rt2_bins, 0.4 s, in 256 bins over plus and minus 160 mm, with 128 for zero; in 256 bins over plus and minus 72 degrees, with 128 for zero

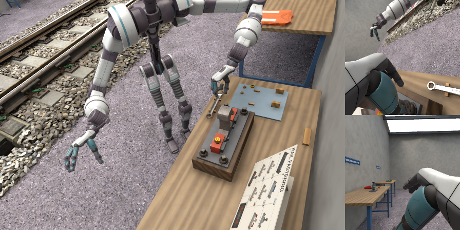R 613 -669 275, 77 -22 -60, 22 -79 57, 119, tips 21 -14 152, 30 130 154, 6 130 155. L 518 165 209, 26 -13 -96, 11 99 -10, 22, tips 21 -28 153, 22 -88 155, 9 -54 93. Base. Camera 1362 -418 1112, -67 20 -71, 44 88 -17

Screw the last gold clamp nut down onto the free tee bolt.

0 128 128 128 128 128 128 0 128 128 128 128 128 128 128 128 128 102 214 96 127 137 150 206 128 128 128 128 128 128 128 128 128 128 128 128
